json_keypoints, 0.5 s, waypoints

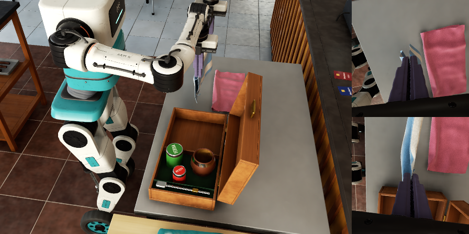R 430 2 174, 4 8 -100, 99 -12 3, 2. L 460 244 175, 2 -7 -100, 99 -12 3, 2. Base. Camera 451 -1074 973, -7 72 -69, 99 10 0
{"right": {"points": [425.1, -8.3, 293.8, 418.9, 3.2, 174.0, 441.0, 0.6, 174.6]}, "left": {"points": [457.6, 252.9, 294.7, 470.8, 242.8, 175.3, 448.9, 245.5, 174.7]}, "base": [0.0, 0.0, 0.000]}

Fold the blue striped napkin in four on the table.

{"right": {"points": [446.8, -27.0, 298.7, 442.6, -17.2, 178.7, 464.7, -19.4, 179.8]}, "left": {"points": [473.4, 238.7, 300.0, 490.8, 230.5, 181.0, 466.9, 233.0, 179.7]}}
